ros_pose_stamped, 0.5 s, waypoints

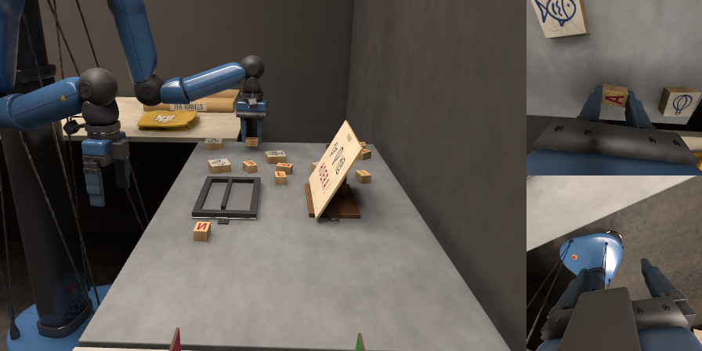R 255 -240 62, 0 0 -100, 0 -100 0, 94. L 431 316 37, 0 0 -100, -100 -8 0, 41. Base. Camera 770 -1039 439, -20 91 -35, 98 22 1
right_pose: {position: {x: 0.2549, y: -0.2402, z: 0.0625}, orientation: {x: 1.000, y: 0.000, z: 0.000, w: 0.000}}
right_gripper: {position: 0.0940}
left_pose: {position: {x: 0.4308, y: 0.3160, z: 0.0374}, orientation: {x: 0.736, y: -0.677, z: -0.001, w: 0.001}}
left_gripper: {position: 0.0408}
base: {forward: 0.0000, left: 0.0000, turn_left: 0.000}

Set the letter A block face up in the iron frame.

right_pose: {position: {x: 0.2549, y: -0.2403, z: 0.0624}, orientation: {x: 1.000, y: 0.000, z: 0.000, w: 0.000}}
left_pose: {position: {x: 0.4308, y: 0.2228, z: 0.0652}, orientation: {x: 0.735, y: -0.678, z: 0.001, w: 0.000}}
left_gripper: {position: 0.0300}
base: {forward: 0.0002, left: -0.0007, turn_left: 0.000}
